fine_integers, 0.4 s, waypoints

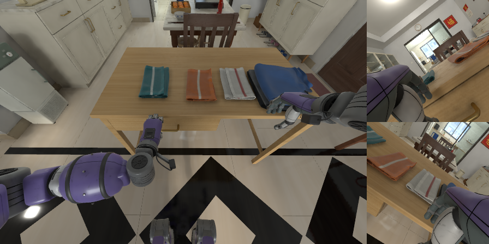R 441 -306 874, 9 0 -100, 100 -1 9, 46, tips 15 16 125, 21 77 126, 4 77 126, -13 78 121. L 477 98 759, 58 0 -81, -81 0 -58, 36, tips 15 -21 125, 21 -72 125, 4 -73 125, -13 -73 122. Base. Head 0 54. Camera 182 0 1214, 58 0 -81, 0 -100 0
44114,-30639,87394,21853,21631,972,4629,1516,1608,12453,2104,7729,12580,410,7745,12561,-1270,7799,12144,47680,9823,75928,-18611,18675,-5986,3627,1504,-2127,12484,2112,-7238,12540,369,-7269,12544,-1281,-7326,12173,0,0,0,-3,9507

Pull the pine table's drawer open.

44115,-30632,87367,21856,21636,971,4601,1546,1642,12453,2101,7744,12580,415,7694,12555,-1267,7771,12147,49373,8888,70503,-17907,17987,-6825,3664,1500,-2183,12483,2113,-7186,12541,367,-7216,12546,-1282,-7272,12173,20,17,0,-8,9507
